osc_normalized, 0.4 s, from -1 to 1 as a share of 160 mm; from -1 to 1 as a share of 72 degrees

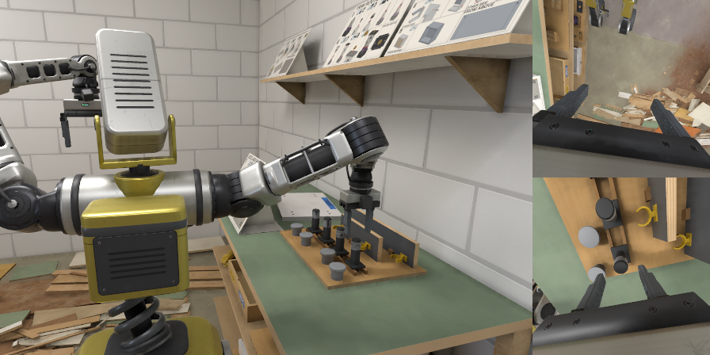R 162 -604 987, 0 0 -100, 0 -100 0, 58. L 374 153 1246, 0 0 -100, 0 100 0, 110. Base. Camera -717 -64 1371, 94 -26 -22, -27 -96 1

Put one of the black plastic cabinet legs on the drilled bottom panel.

[-0.003, 0.001, -0.015, 0.000, 0.000, 0.000, -0.06, 0.000, 0.000, 0.000, 0.000, 0.000, 0.000, -1.00, 0.000, 0.000, 0.000]
